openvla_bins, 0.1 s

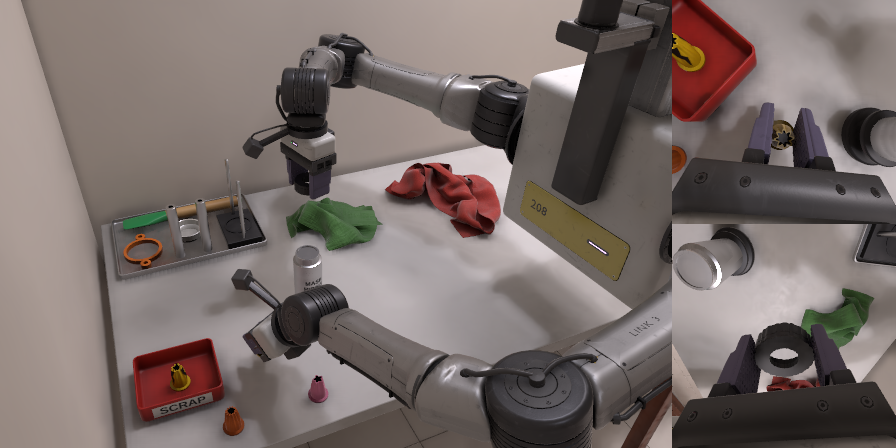R -49 -75 989, 0 81 58, -63 -46 63, 53. L -124 186 909, -55 34 76, 61 -46 65, 23. Base. Camera 742, 1 -81 -58

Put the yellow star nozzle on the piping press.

128 128 128 128 128 128 114 130 113 121 128 133 131 47 128 128 128
